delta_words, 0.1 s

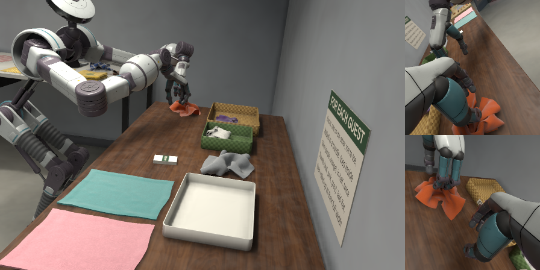R -91 494 1894, 0 100 -1, 85 1 52, 40, tips 21 28 153, 30 88 155, 6 88 154. L -96 493 2090, 0 100 1, -3 -1 100, 40, tips 21 -28 153, 30 -88 154, 6 -88 154. Base. Camera 1402, 3 33 94, 100 -9 0

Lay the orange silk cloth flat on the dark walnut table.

R right 0 tipaway 0t500499500i500500500m500500500 L left 1 down 7 near 3 close 4t500496500i500503500m500504500 B500500500
